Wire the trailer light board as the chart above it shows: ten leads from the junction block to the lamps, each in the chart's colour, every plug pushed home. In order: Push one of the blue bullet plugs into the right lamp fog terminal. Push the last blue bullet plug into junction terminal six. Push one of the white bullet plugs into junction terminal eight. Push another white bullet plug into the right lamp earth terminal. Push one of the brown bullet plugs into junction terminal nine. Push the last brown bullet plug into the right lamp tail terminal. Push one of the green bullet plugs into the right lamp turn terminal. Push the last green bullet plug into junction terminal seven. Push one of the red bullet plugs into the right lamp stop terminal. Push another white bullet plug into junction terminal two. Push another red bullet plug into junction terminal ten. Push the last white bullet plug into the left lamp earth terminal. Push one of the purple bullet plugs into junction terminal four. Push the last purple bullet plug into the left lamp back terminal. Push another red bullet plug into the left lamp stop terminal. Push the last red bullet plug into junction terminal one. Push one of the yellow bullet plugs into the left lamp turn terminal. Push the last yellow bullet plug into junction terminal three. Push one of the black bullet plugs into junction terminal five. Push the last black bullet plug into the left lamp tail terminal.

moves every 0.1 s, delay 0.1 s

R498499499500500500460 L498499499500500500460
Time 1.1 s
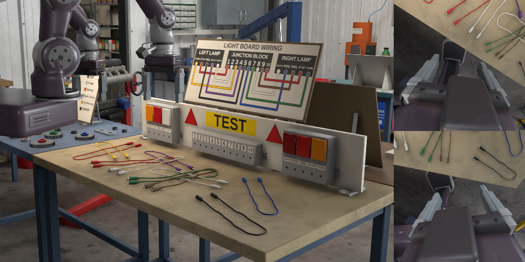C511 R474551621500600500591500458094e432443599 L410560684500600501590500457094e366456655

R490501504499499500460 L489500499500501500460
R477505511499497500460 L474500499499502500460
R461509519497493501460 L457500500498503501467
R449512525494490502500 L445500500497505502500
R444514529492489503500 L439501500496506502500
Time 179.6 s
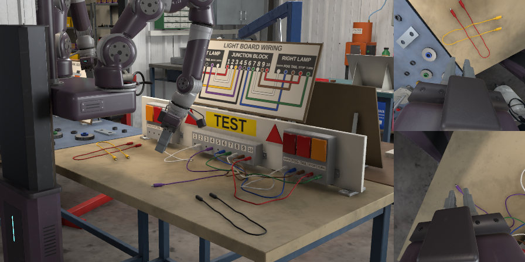C511 R469596649459591506514500599021e500474647 L395563778514599499496500400021e381451736

hold
hold
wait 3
R498499500
hold
R499500499
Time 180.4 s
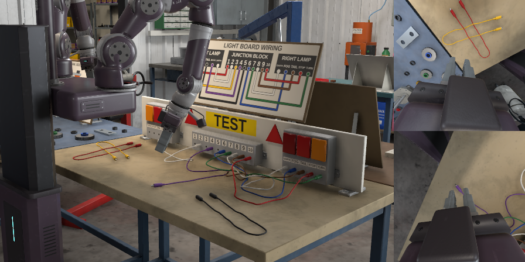C511 R469595649459591506515500599021e500474647 L395563778514599499496500400021e381451736

hold
hold
R499512498500491500500
R499526498500482500500
R499532497500477500500
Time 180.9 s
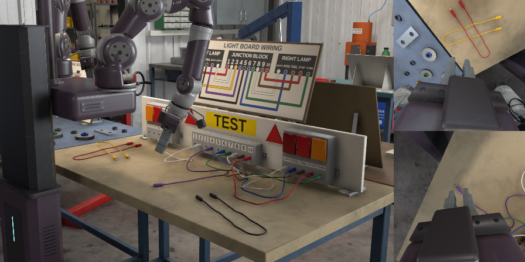C511 R469597649459591504510500600021e500476648 L395563778514599499496500400021e381451736

R499532497500475500500
R499531497500476500500
R500530497500480499500
R500527497500488499500
R500523498
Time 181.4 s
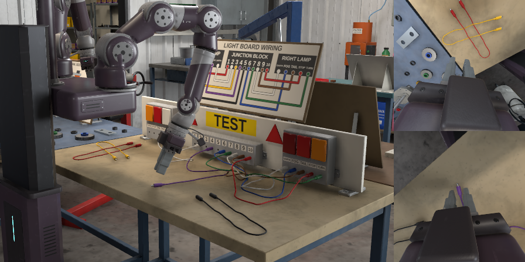C511 R469615648460591486468500595021e505495662 L395563778514599499496500400021e381451736

R500518499
R500513499
R500508499
R500504500501500499479
R501502500
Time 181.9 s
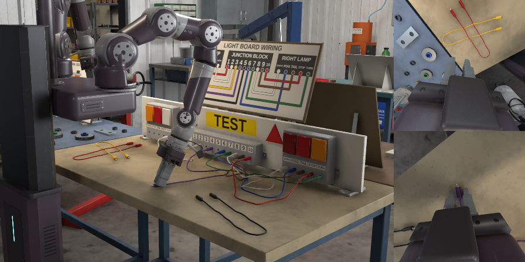C511 R469624647461591485465500594021e506504663 L395563778514599499496500400021e381451736

R501502500500500500500
hold
hold
hold
hold
